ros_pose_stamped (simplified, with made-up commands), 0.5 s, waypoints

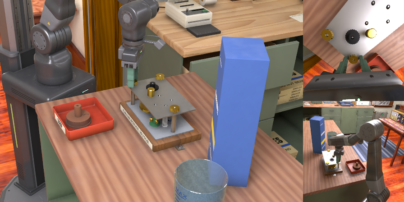R 514 -48 122, 0 0 -100, 44 -90 0, 37. Base. Camera 1363 -1047 850, -52 68 -52, 78 63 3
pose: {position: {x: 0.5137, y: -0.0479, z: 0.1220}, orientation: {x: -0.974, y: -0.225, z: 0.002, w: 0.000}}
gripper: {position: 0.0367}
base: {forward: 0.0000, left: 0.0000, turn_left: 0.000}

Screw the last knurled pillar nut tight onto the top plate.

pose: {position: {x: 0.5135, y: -0.0472, z: 0.1225}, orientation: {x: -0.697, y: -0.717, z: -0.001, w: 0.000}}
base: {forward: 0.0001, left: 0.0000, turn_left: 0.000}
